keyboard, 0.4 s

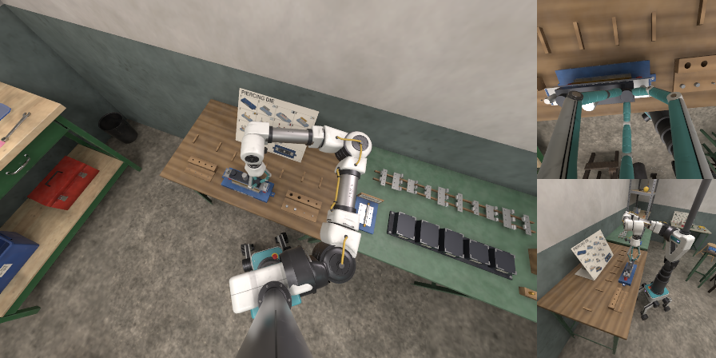R -56 811 315, 0 100 0, 54 0 -84, 22, tips 0 -17 198, 15 10 199, -14 9 199. Base. Camera 939, 0 93 37, 100 0 0

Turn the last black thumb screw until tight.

> d1 e38 x14 thumb 0 -6 1 index 7 4 2 middle -7 5 3
